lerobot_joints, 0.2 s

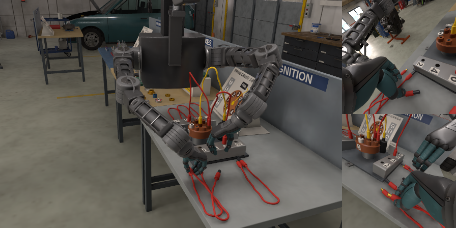R joints 79 3 -94 34 -53 84 102, 577 2 857, -23 -8 -97, -32 95 0, 10, tips 15 34 124, 21 58 126, 4 59 125, -13 55 122. L joints 104 28 -122 72 -32 66 101, 566 117 934, -8 7 -99, 24 97 5, 28, tips 15 -25 124, 21 -69 125, 4 -68 125, -13 -68 122. Torso joints 304. Base. Camera 1521 -225 1500, -91 14 -39, 14 99 2
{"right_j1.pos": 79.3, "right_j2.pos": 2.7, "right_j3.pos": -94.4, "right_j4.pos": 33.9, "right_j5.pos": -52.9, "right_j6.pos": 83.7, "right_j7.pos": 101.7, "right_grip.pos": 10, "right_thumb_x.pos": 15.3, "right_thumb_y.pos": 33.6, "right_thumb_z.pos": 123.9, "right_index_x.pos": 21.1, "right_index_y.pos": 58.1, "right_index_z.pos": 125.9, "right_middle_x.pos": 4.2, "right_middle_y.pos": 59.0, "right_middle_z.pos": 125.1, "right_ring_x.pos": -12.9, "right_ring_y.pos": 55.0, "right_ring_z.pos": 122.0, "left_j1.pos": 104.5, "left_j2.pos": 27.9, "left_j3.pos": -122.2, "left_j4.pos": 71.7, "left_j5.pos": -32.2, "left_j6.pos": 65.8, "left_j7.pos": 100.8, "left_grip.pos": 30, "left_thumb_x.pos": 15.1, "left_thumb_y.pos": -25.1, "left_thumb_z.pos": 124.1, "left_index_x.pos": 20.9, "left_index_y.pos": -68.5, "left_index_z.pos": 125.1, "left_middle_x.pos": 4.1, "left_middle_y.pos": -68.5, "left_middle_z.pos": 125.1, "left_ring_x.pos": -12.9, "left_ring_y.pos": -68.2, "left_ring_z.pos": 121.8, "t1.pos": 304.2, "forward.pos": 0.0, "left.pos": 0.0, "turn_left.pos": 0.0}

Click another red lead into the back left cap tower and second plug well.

{"right_j1.pos": 79.3, "right_j2.pos": 2.9, "right_j3.pos": -94.3, "right_j4.pos": 33.9, "right_j5.pos": -52.9, "right_j6.pos": 83.8, "right_j7.pos": 101.5, "right_grip.pos": 0, "right_thumb_x.pos": 16.9, "right_thumb_y.pos": 48.9, "right_thumb_z.pos": 118.8, "right_index_x.pos": 20.3, "right_index_y.pos": 47.4, "right_index_z.pos": 122.2, "right_middle_x.pos": 4.7, "right_middle_y.pos": 54.4, "right_middle_z.pos": 123.2, "right_ring_x.pos": -12.6, "right_ring_y.pos": 52.9, "right_ring_z.pos": 121.1, "left_j1.pos": 96.8, "left_j2.pos": 23.8, "left_j3.pos": -120.4, "left_j4.pos": 62.9, "left_j5.pos": -32.5, "left_j6.pos": 70.3, "left_j7.pos": 89.7, "left_grip.pos": 30, "left_thumb_x.pos": 15.2, "left_thumb_y.pos": -25.2, "left_thumb_z.pos": 124.2, "left_index_x.pos": 20.5, "left_index_y.pos": -68.3, "left_index_z.pos": 125.1, "left_middle_x.pos": 4.1, "left_middle_y.pos": -69.0, "left_middle_z.pos": 125.2, "left_ring_x.pos": -12.9, "left_ring_y.pos": -68.4, "left_ring_z.pos": 121.9, "t1.pos": 304.3, "forward.pos": 0.0, "left.pos": 0.1, "turn_left.pos": 0.0}
